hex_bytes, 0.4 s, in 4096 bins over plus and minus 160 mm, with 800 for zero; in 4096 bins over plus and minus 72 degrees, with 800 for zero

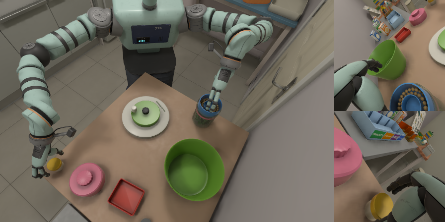R -351 643 149, 0 100 0, -34 1 -94, 67, tips 13 -1 105, 17 76 106, 3 80 105. L 204 500 370, 0 100 0, 34 0 94, 81, tips 13 31 89, 18 -110 90, 3 -110 91. Base. Camera 687, 7 86 51, 100 -8 0

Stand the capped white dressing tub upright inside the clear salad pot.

7F97FD82B80080080092B8018D180080277280080173B801800800800800800800000800800800800800800800800800800800800
